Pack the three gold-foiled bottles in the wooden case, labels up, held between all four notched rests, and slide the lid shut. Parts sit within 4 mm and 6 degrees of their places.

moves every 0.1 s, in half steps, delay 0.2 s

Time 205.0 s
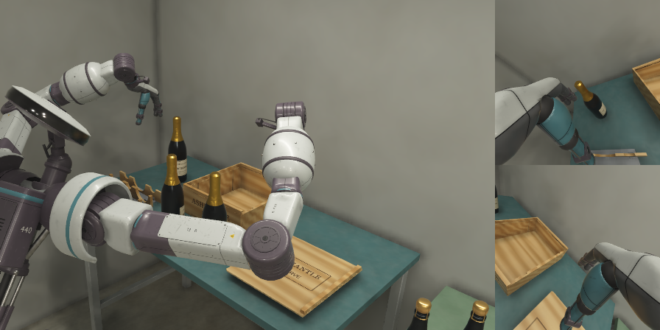C522 R544657615500600499541501591119t521486652i530630654m506630655e521659493 L406650724500600500459500409119t522514652i530370654m506370654e289642693

hold
L494514501500502500500t500497501i500503501m500504500
L486536503500506500500t500493501i500507501m500507500
L476562509500510500500t500490501i500510501m500510500
L468580511500512500500t500489500i500511500m500511500
L462590512500514500500t500490500i500510500m500511500e440554491
L463594510500516500500t500490500i500510500m500511500e437550487
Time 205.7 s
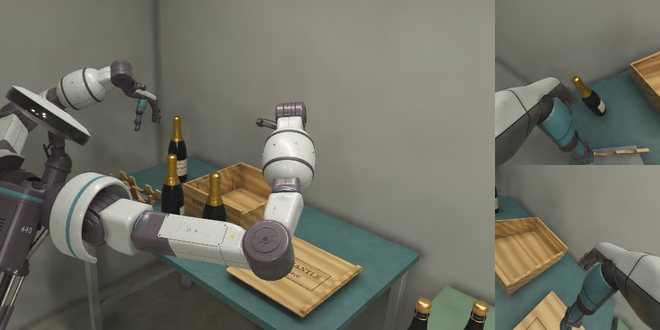C522 R544657615500600499541500591119t521486652i530630654m506630655e521659493 L403659725499600500455500411106t522505653i530380655m506378654e285646693

L463592510498516499500t500489500i500510500m500511500e441550485
L465592511498514499500t500488500i500511500m500511500e442552483
L464592513501514498500t500488500i500511500m500511500e446548481
L463596510500514500500t500489500i500511500m500512500e447546479
L463594510498514499500t500490500i500511500m500512500e448544477
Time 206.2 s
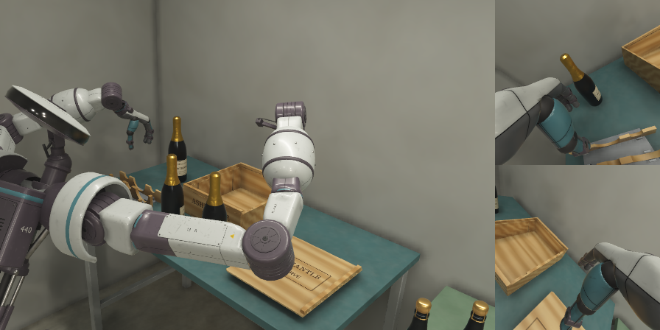C522 R544657615500600500541500591119t521486652i530630654m506630655e521659493 L393683727500600500443500418073t522489653i530396655m506395654e270660689

L463592510498516499500t500491500i500511500m500512500e449542476
L468582511501514498500t500491500i500511500m500511500e454536476
L473566509501510498500t500491500i500511500m500511500
L482544506500506500500t500491500m500510500
L493522500t500490500i500506500m500505500
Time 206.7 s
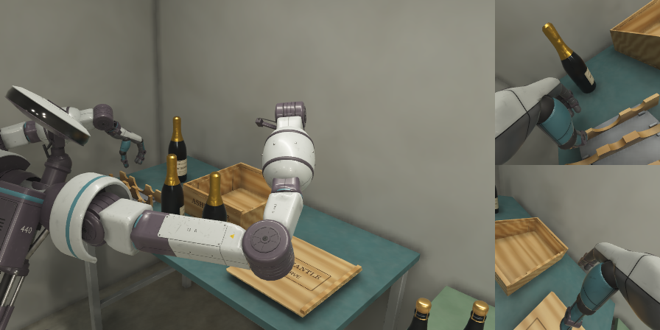C522 R544657615500600500541500591119t521486652i530630654m506630655e521659493 L384706730500600500433500426040t522474653i530413655m506413655e257671684

Lt500501500i500502500m500501500
L500500500t500494498i500508498m500503499
Lt499500500i500503500m500502500
Lt500496500
Lt500498501
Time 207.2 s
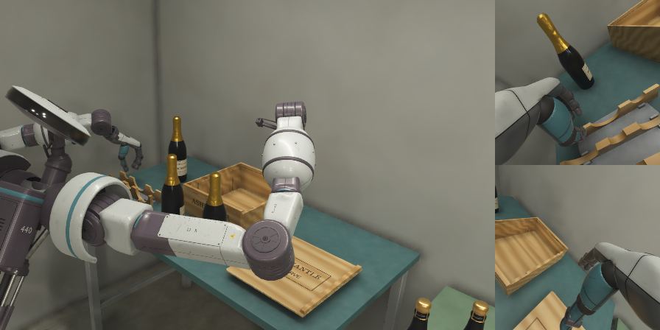C522 R544657615500600499541501591119t521486652i530630654m506630655e521659493 L383710730500600500432500427023t522466653i530423654m506421654e254673682

L500510500t500497499i500502499m500501499
L500522500t501491498i500506498m500504499
L502536501t500499500i500499500m499500500
L502544501500502500500m500499501
L502542501
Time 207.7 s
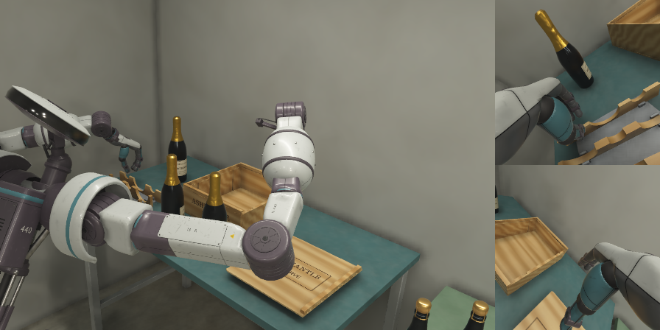C522 R544657615500600499541501591119t521486652i530630654m506630655e521659493 L383713730500600500432500427014t522459652i530426654m506424654e254674682

L500536500
L500526500
L500520500e498502499
L500512500
L500506500
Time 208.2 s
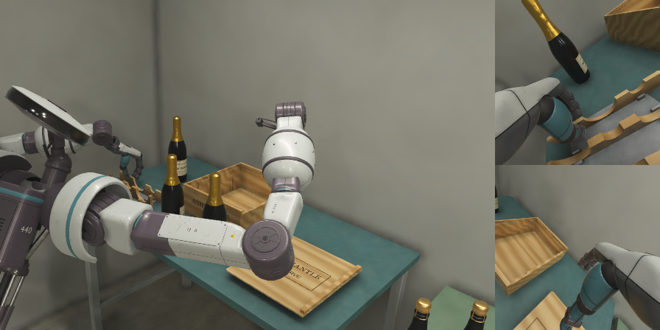C522 R544657615500600499541501591119t521486652i530630654m506630655e521659493 L383722731500600500431500427019t522462653i530422655m506422655e254678681

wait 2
Lt500499500i500501500m500501500
Lt500496500i500505500m500505500
hold
Lt500496500i500506500m500506500
Lt500496500i500506500m500506500
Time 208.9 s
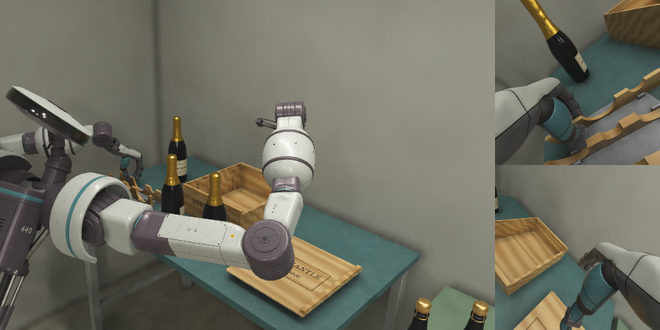C522 R544657615500600499541501591119t521486652i530630654m506630655e521659493 L383723731500600500431500427017t522461653i530424655m506424655e253678681

Li500506500m500506500
Lt500496500i500506499m500506499
Lt500498499i500502499m500501499
Lt501490497i500505498m500502498
Lt501483494i500509496m500504497
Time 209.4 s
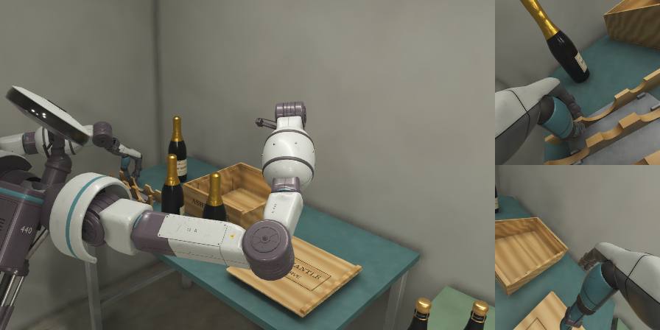C522 R544657615500600499541501591119t521486652i530630654m506630655e521659493 L383723731500600500431500427005t522457654i530432655m506432655e253678681

Lt502481493i500511495m500506497
L500492500i499512495m500507497
L500484500
L500466500t501483494
L500450500
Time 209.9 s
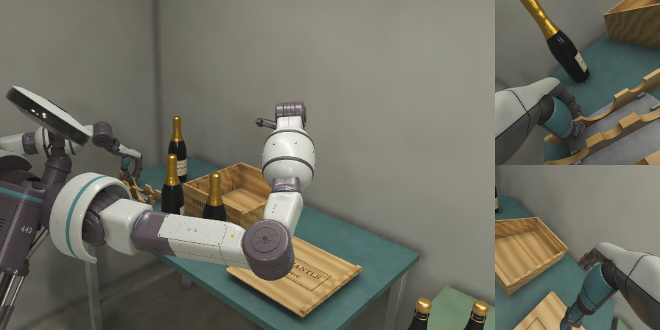C522 R544657615500600499541501591119t521486652i530630654m506630655e521659493 L383723731500600500431500427002t522455652i530432654m505431654e253678681

L500430500
L500420500e506466506
L500426500e506466506
L500440500e510474506
L500466500e507486504
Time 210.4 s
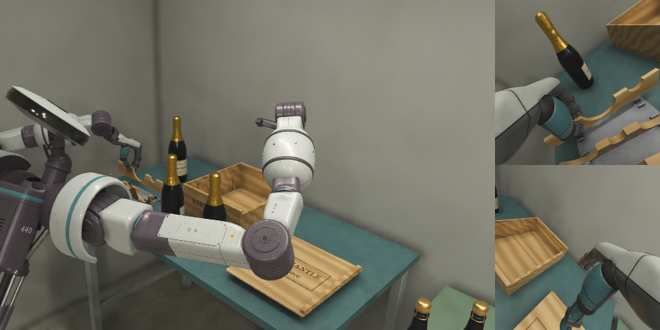C522 R544657615500600499541501591119t521486652i530630654m506630655e521658493 L383709731500600500431500427002t522455652i529432654m505432654e254673682

hold
hold
L500500500
L501498498
L517488496
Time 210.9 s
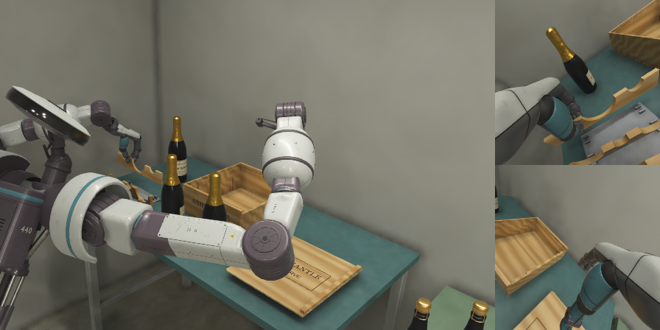C522 R544657615500600499541501591119t521486652i530630654m506630655e521659493 L383701731500600500431500427002t522455652i529432654m505432654e255669683

L539474494501500498500
L563456490505500496500
L579446486506498494500
L590440483507498493500e571472530
L593442482506500494500
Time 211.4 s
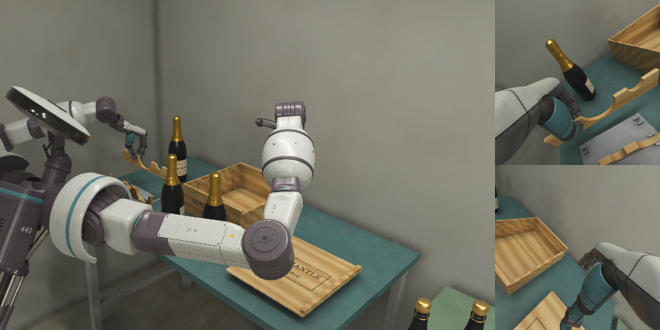C522 R544657615500600499541501591119t521486652i530630654m506630655e521658493 L392694729502600502431503427002t522455652i529432654m505432654e261668686

L593446482509500494500
L596454482507500493500
L600462482507500493500
L602468483507500493500e586480518
L605476483510500492500e588482514
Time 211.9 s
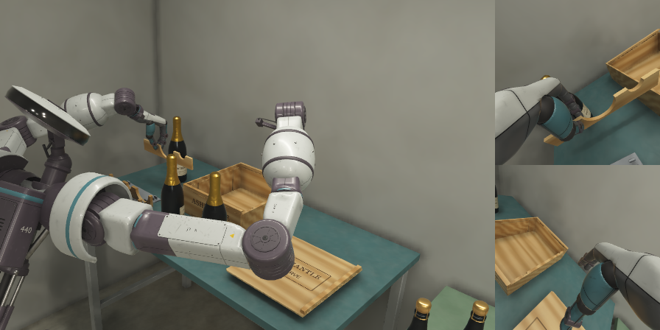C522 R544657615500600499541501591119t521486652i530630654m506630655e521658493 L417680725507599507432511427002t522455652i529432654m505432654e281662693

L606478481510500492500e587490512
L606484481510500492500e589494508
L606484481510500492500e589490504
L606486481508500491500e592494500
L606486481508500491500e594494497
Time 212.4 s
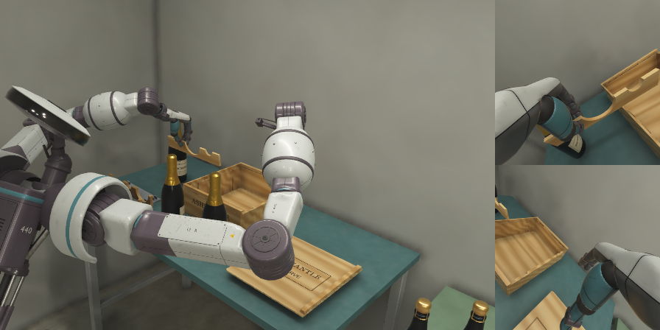C522 R544657615500600499541501591119t521486652i530630654m506630655e521658493 L444675721513598515433520428002t522455652i529432654m505432654e305659697

L608492482510500492500e591496493
L608494482511500490500e586496490
L606502481509500489500e586504487
L605512483509502489500e585512484
L604524484511502490500e582520482
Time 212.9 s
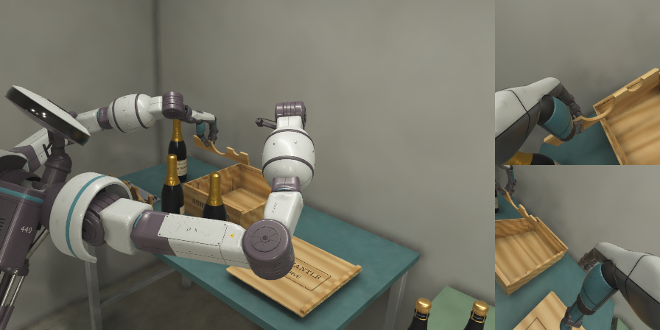C522 R544657615500600499541501591119t521486652i530630654m506630655e521658493 L472672716520596521435529430002t522455652i529432654m505432654e329656696

L604532484512504489500e578524480
L602540483510504487500e575530478
L597542485510504487500e571532476
L576548488508504491500e555536480
L552552492507502493500e535538486
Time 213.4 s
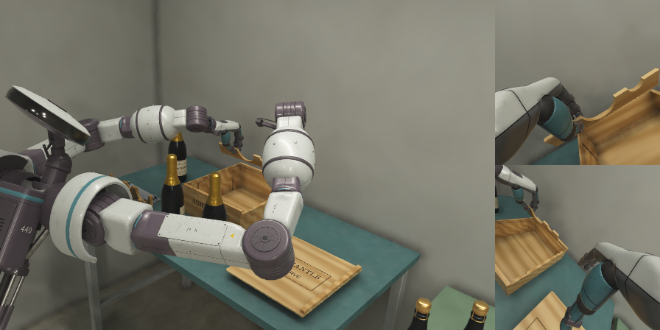C522 R544657615500600499541501591119t521486652i530630654m506630655e521658493 L499679712528592528436540434002t522455652i529432654m505432654e351660691

L525550497e516532493
L509540501
L499522502
hold
hold
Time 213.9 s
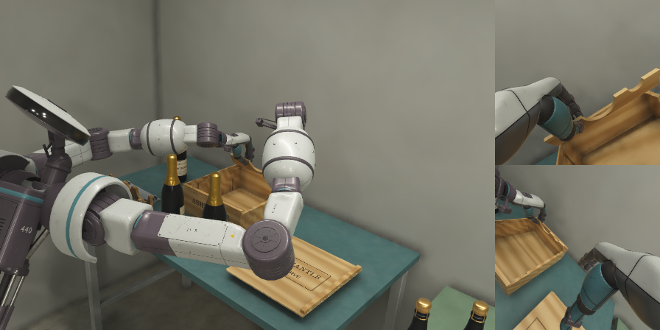C522 R544657615500600499541501591119t521486652i530630654m506630655e521658493 L509690711532590531437544437002t522455652i529432654m505432654e360668687

L500500500
hold
L499506502499500497500
L499512502
L498518503499502497500
L501522503
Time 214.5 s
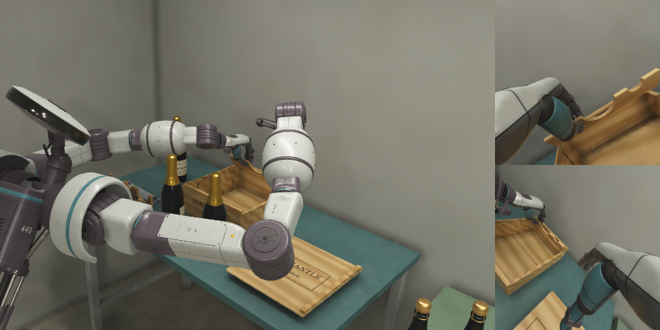C522 R544657615500600499541500591119t521486652i530630654m506630655e521659493 L509691711533589531437545437002t522455652i529432654m505432654e359669687

L501522503499500497500
L500518500
L497512501
L496508502
L495504504
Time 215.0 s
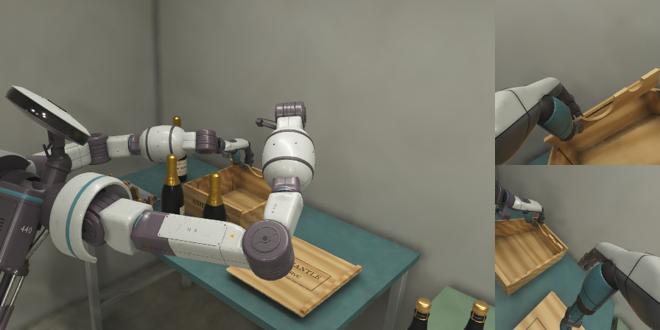C522 R544657615500600499541501591119t521486652i530630654m506630655e521659493 L509696711535589531438546437002t522455652i529432654m505432654e358674688

L495502504
L496504502
L499506502502500501500e499492502
L499508502e502490501
L499506502501500503500t500483494e503498499
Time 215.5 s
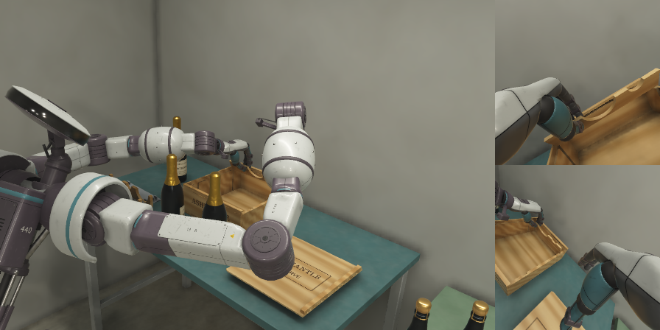C522 R544657615500600499541501591119t521486652i530630654m506630655e521659493 L508697712535589530438546437002t522455652i529432654m505432654e357675688

L499508502e501504498
L497508501
L496506500
L496506500
L496506500
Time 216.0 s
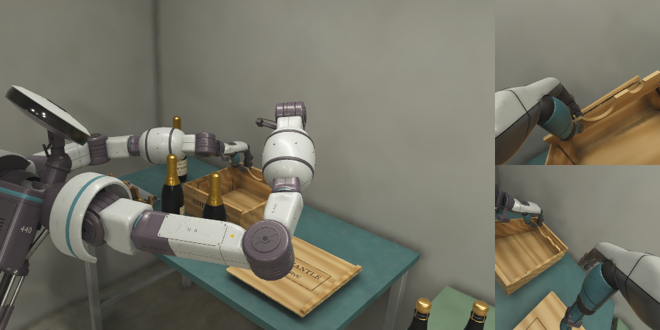C522 R544657615500600499541500591119t521486652i530630654m506630655e521658493 L508699712534589531437546437002t521455652i529432654m505432654e357674688

L497506501498500503500
L500504504492500509500
L505502508484500514500
L509502512480500518500
L512504515477500521500
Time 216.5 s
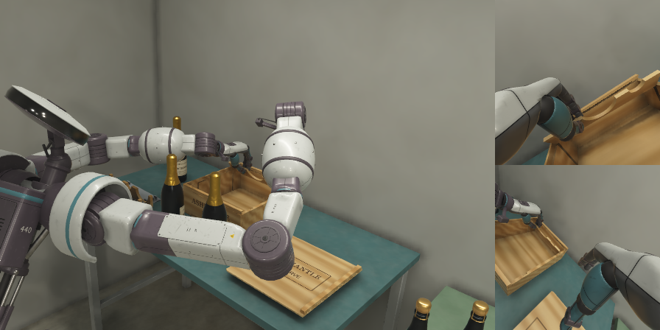C522 R544657615500600499541500591119t521486652i530630654m506630655e521658493 L508699711531590530436543437002t521455652i529432654m505432654e358673688

L513506517476498523500
L514510518474498524500
L516514517475500522500e553464472
L516518517478500520500e551456471
L509514512487500513500e536468480
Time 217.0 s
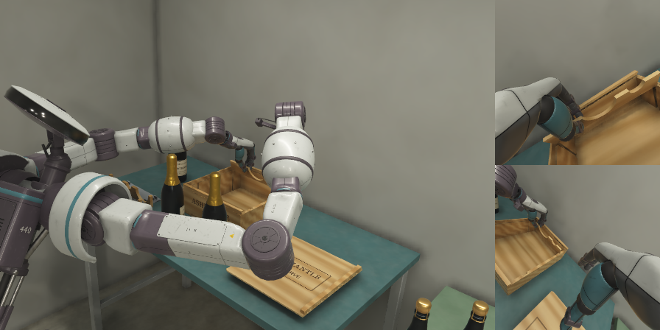C522 R544657614500600499541500591119t521486652i530630654m506630655e521658493 L510698713515598512431519430002t521455652i529432654m505432654e369667683

L503508507494500506500
hold
hold
L498494503500500500500
L499486502e498476499
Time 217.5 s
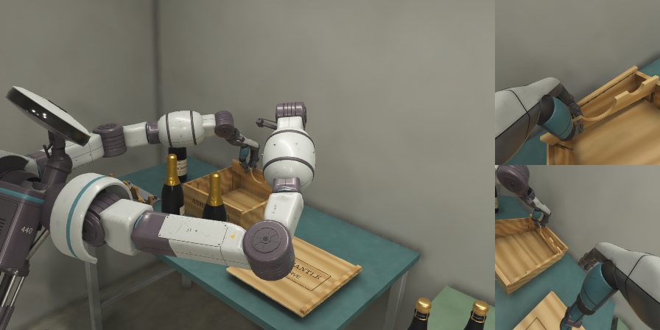C522 R544657615500600499541501591119t521486652i530630654m506630655e521659493 L512700715505600501429504429002t521455652i529432654m505432654e376660679

L500476500e501462498
L498468499501500498500e493464500
L495470497505500491500e478486512
L491476495512500481500e454510528
L489486491516502474500e440524536
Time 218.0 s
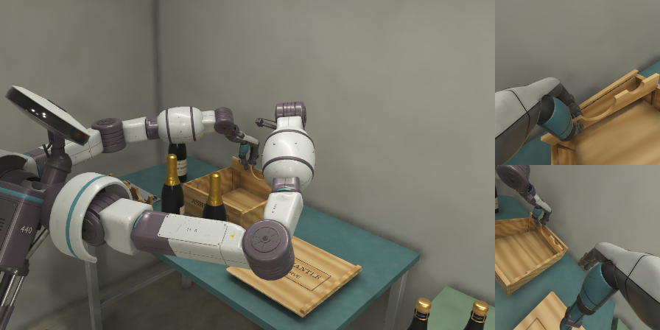C522 R544657615500600499541501591119t521486652i530630654m506630655e521659493 L511696715505600501429505429002t521455652i529432654m505432654e376655678

L487490490517502473500
L489492488518502471500
L490496486517502473500
L491498488513502475500
L494498491510500480500
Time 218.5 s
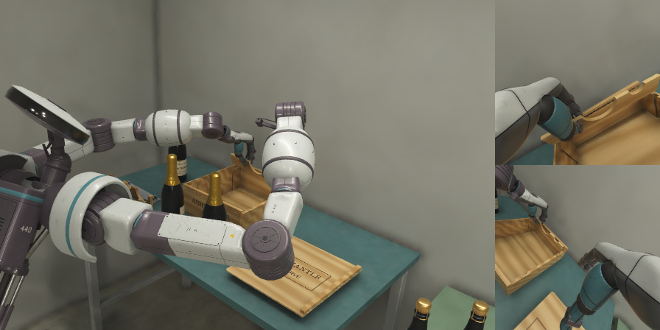C522 R544657615500600499541500591119t521486652i530630654m506630655e521659493 L510692713526596515432529432002t521455652i529432654m505432654e362659686

L497498498505500489500
L498500499502500497500
hold
hold
L502508501501500498500
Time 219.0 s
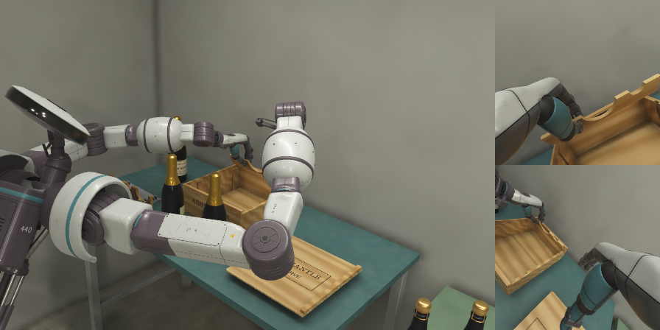C522 R544657615500600499541500591119t521486652i530630654m506630655e521658493 L509691712539590522437543435002t521455652i529432654m505432654e355664689

L500514500503498499500e500504500
L500524500503496499500e500508500
L500524500e500512500
L500524500499498497500e497518501
L499516502
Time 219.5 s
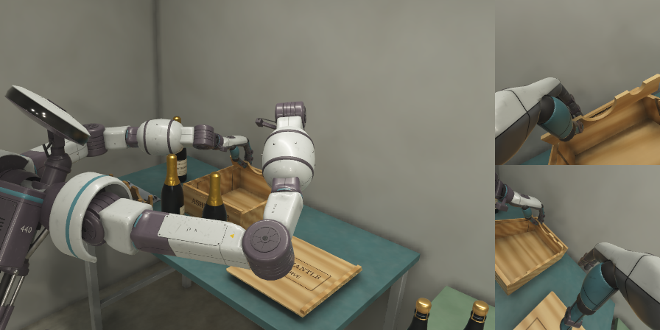C522 R544657615500600499541501591119t521486652i530630654m506630655e521658493 L509693712539589524438544435002t521455652i529432654m505432654e355665689

L496512502
L496508502
L495504504
L495502504
L495504504
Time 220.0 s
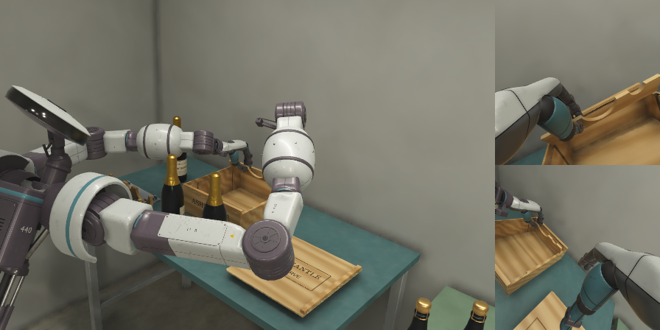C522 R544657615500600499541500591119t521486652i530630654m506630655e521658493 L508698712539589524439545435002t521455652i529432654m505432654e354668689

L498506503502500501500
L498508503
L499508502503500502500
L497508501t502483495
L498506499
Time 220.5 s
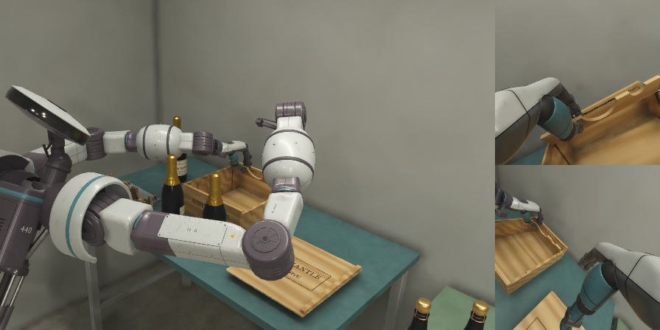C522 R544657615500600499541500591119t521486652i530630654m506630655e521658493 L508699713539589525439545435002t521455652i529432654m505432654e354669690

L497506501
L497506498
L497508498496500502500
L497506501495500504500
L504504505490500508500
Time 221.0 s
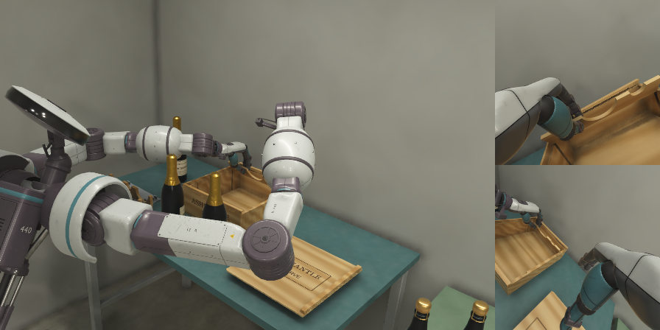C522 R544657615500600499541500591119t521486652i530630654m506630655e521658493 L507700712539589526438546436002t521455653i529432654m505432654e354669690

L506504509484500514500
L510504511478500520500e536466487
L512506515476498523500e542466481
L514508516476498523500e551474478
L516512517475500522500e554482474
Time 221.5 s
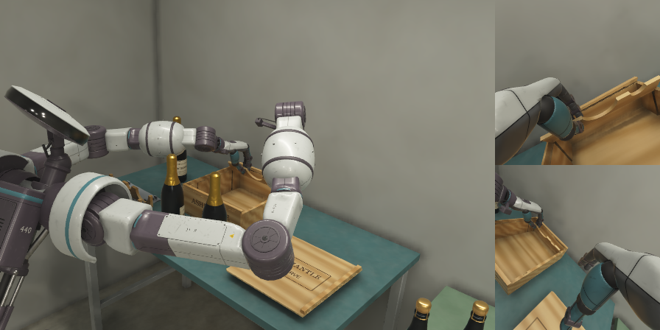C522 R544657615500600499541500591119t521486652i530630654m506630655e521658493 L508700713530594516435533432003t521456653i529433654m505432654e358665688

L516516517475500522500
L515516514478500520500
L509516508487500513500
Lt502481493i500510497
hold
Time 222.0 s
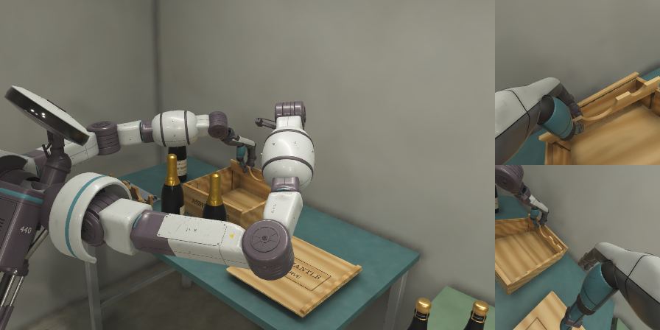C522 R544657615500600499541500591119t521486652i530630654m506630655e521658493 L510700715512599497431506428002t521456653i529433654m505432654e371660681

hold
L496492502e494488501
L497482501e497478501
L497470501501500498500e494476501
L498464499503500495500i500512495m501506497e488480504
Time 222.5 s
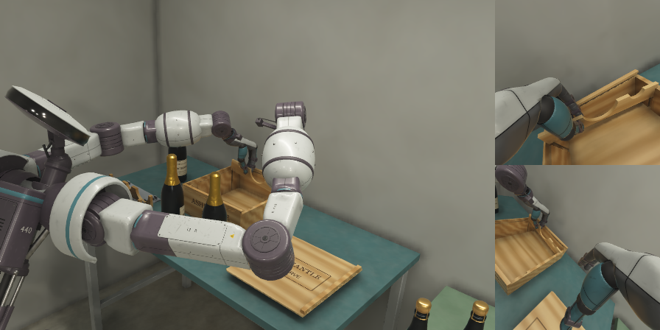C522 R544657615500600499541500591119t521486652i530630654m506630655e521659493 L511701715510599495431503428002t521455653i530432655m505432654e373659680

L493466496509500485500
L490478489516500474500
L487486487519500469500
L488490485518502467500
L490492486516502470500
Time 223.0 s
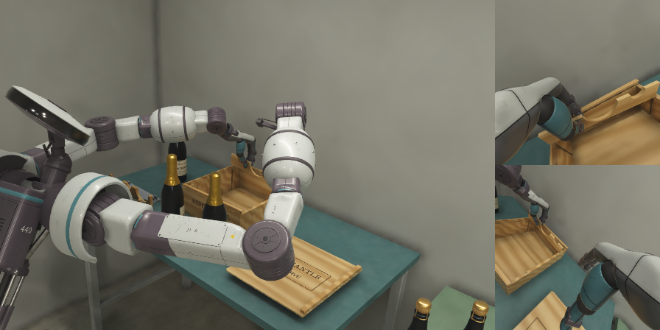C522 R544657615500600499541500591119t521486652i530630654m506630655e521659493 L510694715520598501432515428002t522455653i530432655m506432654e366656684

L492496490512502477500
L497498493507502488500
hold
hold
L500500500498500499500
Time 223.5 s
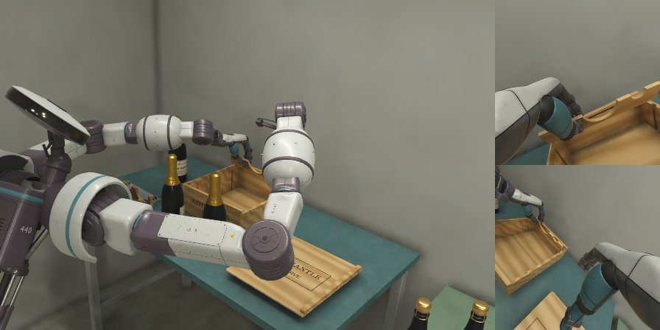C522 R544657615500600499541500591119t521486652i530630654m506630655e521659493 L508692713540591514437538432002t522455653i530432654m506432654e354662690

hold
hold
L500504500502500497500e499498502
L501508498504498493500
L501512498506496490500
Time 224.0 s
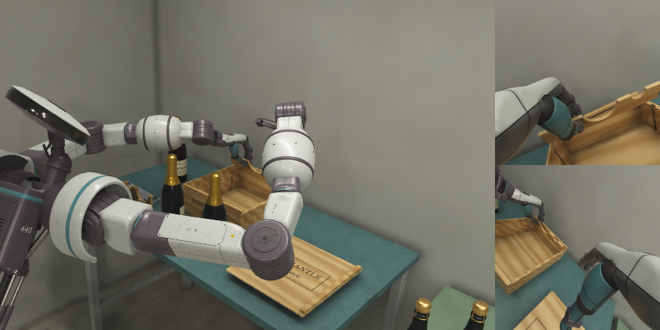C522 R544657615500600499541501591119t521486652i530630654m506630655e521658493 L508691712541590513437538432002t522455653i530432654m506432654e354662690

L498514499507496488500
L498520499508498491500
L500522500
L500522500502500497500
L500518500
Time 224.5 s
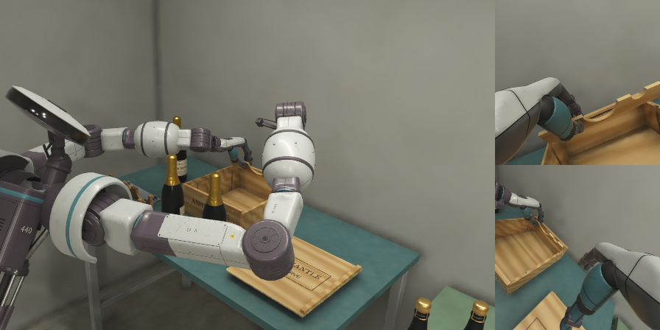C522 R544657615500600499541500591119t521486652i530630654m506630655e521659493 L508694712547586519442547433002t522455653i530432654m506432654e351667691

L500510500
L500502500
hold
hold
L497502501499500502500
